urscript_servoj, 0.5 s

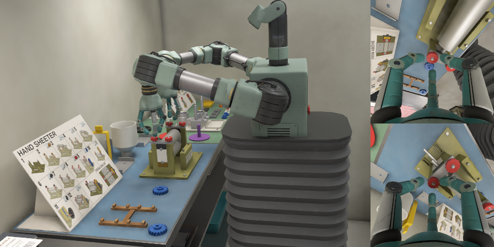R joints 105 46 -100 100 -115 109 95, 503 -260 189, 0 -1 -100, -23 97 -1, 37, tips 0 -27 146, 23 13 146, -23 13 146. L joints 108 2 -106 80 -97 95 -77, 504 -55 189, 0 0 -100, -52 -86 0, 37, tips 0 27 146, 23 -13 146, -23 -13 146. Torso joints 388. Base. Camera -51 1418 669, 27 -92 -28, -96 -26 -7
servoj([1.8338, 0.8074, -1.7475, 1.7489, -2.0070, 1.8953, 1.6554]) # right
rq_move(188) # right
set_thumb([0.000, -0.027, 0.146]) # right
set_index([0.023, 0.013, 0.146]) # right
set_middle([-0.023, 0.013, 0.146]) # right
servoj([1.8919, 0.0376, -1.8477, 1.3877, -1.6983, 1.6525, -1.3431]) # left
rq_move(189) # left
set_thumb([0.000, 0.027, 0.146]) # left
set_index([0.023, -0.013, 0.146]) # left
set_middle([-0.023, -0.013, 0.146]) # left
set_torso([0.388])
set_base([0.000, 0.000, 0.0000])

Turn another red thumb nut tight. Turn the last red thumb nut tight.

servoj([1.8560, 0.7995, -1.7832, 1.7496, -1.9762, 1.8599, 1.2772]) # right
set_index([0.023, 0.012, 0.146]) # right
servoj([1.8806, 0.0453, -1.8342, 1.3978, -1.7174, 1.6529, -0.9319]) # left
set_thumb([0.000, 0.026, 0.146]) # left
set_index([0.023, -0.014, 0.146]) # left
set_middle([-0.022, -0.012, 0.146]) # left
set_base([0.000, 0.000, 0.0004])
